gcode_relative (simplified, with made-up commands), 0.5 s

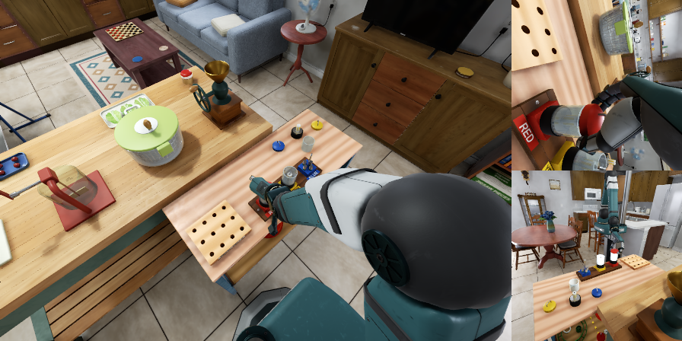R 242 473 138, 49 14 -86, -23 97 2, 56, tips 15 11 125, 24 83 126, 6 82 125. Base. Head 50 57. Camera -15 227 805, 35 42 -84, 77 -64 0

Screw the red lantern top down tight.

G91 G1 X1.5 Y0.4 Z0.3 A-2.8 B12.5 C-13.0 S32.8
M100 (thumb) 2.5 30.2 -7.5
M100 (index) -1.4 -15.5 -2.5
M100 (middle) 0.0 -14.2 -3.9
